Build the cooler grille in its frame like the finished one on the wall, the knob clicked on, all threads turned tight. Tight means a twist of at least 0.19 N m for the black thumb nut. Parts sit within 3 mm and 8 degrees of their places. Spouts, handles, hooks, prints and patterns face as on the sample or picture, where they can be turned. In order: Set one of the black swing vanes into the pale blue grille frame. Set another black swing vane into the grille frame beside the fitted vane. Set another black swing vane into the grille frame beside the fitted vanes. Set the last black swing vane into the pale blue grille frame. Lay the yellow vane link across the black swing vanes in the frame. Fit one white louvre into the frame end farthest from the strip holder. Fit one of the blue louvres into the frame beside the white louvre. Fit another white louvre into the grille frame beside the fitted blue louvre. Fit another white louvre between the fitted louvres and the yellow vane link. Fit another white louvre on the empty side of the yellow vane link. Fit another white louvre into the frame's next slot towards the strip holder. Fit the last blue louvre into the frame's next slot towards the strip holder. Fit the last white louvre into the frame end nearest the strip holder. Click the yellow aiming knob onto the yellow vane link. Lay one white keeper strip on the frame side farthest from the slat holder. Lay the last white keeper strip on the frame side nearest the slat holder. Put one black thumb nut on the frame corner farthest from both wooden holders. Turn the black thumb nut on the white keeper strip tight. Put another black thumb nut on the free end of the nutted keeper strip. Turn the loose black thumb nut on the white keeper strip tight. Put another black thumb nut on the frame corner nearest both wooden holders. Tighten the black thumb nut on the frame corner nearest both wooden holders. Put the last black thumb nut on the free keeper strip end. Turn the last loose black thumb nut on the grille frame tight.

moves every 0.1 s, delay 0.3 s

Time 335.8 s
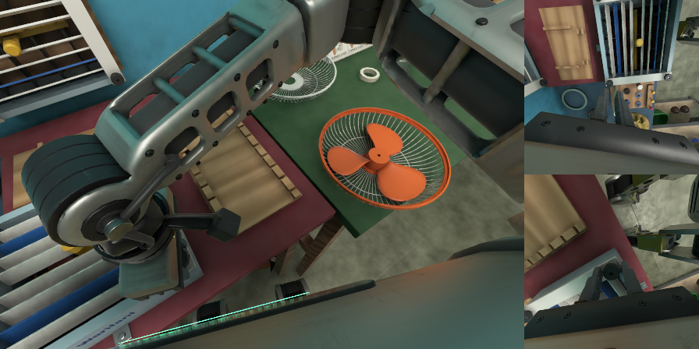C557 R467589271500600500534500406027e521518317 L395541287500600500523500403013e368515227 E487557

hold
R500500500500523500500e499496499
R500500500500546500500
R500500500500556500500
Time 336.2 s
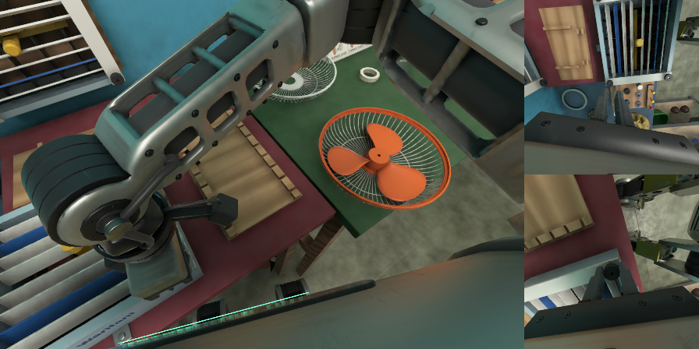C557 R467589271500600500544500410026e521518317 L395541287500600500523500403013e368515227 E487557

R500500501500556500500
R500500501500556500500
R500500501500556500500
R500500502500557500500
